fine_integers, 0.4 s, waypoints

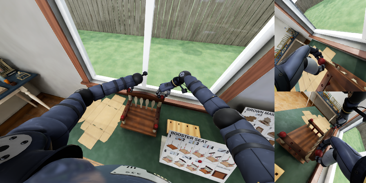R 607 -61 296, 0 -1 -100, -18 98 -1, 21, tips 15 29 123, 24 65 125, 6 65 124, -10 41 63, -21 39 57. L 613 211 296, 0 0 -100, -50 -87 0, 21, tips 15 -30 124, 24 -66 125, 5 -66 125, -10 -40 63, -21 -39 57. Base. Head 14 49. Camera 126 18 877, 63 16 -76, 25 -97 0
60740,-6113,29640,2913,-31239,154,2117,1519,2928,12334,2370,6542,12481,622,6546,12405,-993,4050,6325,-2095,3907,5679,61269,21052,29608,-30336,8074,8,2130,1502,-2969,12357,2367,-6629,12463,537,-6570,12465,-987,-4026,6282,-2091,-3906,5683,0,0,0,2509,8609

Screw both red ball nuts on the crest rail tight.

60713,-6009,29751,-8038,-30429,37,646,1669,4319,11992,2278,5787,12330,594,5900,12262,-993,4056,5964,-2095,3996,5328,61249,21183,29671,-25368,18532,-13,721,1574,-3973,12130,2277,-6273,12432,577,-6113,12323,-987,-4036,5929,-2089,-3996,5335,5,0,0,2526,8608
